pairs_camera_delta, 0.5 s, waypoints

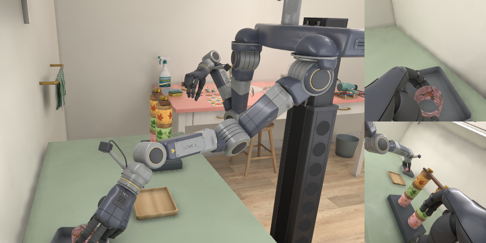R 51 -110 1365, -24 97 -6, -44 -16 -88, 40, tips 15 19 124, 24 74 125, 6 74 125, -10 40 66, -22 39 59. L -223 264 731, -63 74 24, -1 -32 95, 56, tips 15 -11 124, 24 -81 125, 6 -81 126, -10 -43 56, -22 -42 51. Base. Camera 1344, 3 -95 -32

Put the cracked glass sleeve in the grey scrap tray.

R: position x=+0 y=+0 z=+0 rotation rx=+0.0 ry=+0.0 rz=+0.1 grip=+1 thumb thumb_x=+0 thumb_y=+0 thumb_z=+0 index index_x=+0 index_y=+0 index_z=+0 middle middle_x=+0 middle_y=+0 middle_z=+0 ring ring_x=+0 ring_y=+0 ring_z=+0 little little_x=+0 little_y=+0 little_z=+0 | L: position x=+33 y=-41 z=-15 grip=+21 thumb thumb_x=+0 thumb_y=+9 thumb_z=+0 index index_x=+0 index_y=-11 index_z=+0 middle middle_x=+0 middle_y=-11 middle_z=+0 ring ring_x=+0 ring_y=+3 ring_z=+6 little little_x=+1 little_y=+3 little_z=+6 | base forward=+0 left=+0 turn_left=+0.0
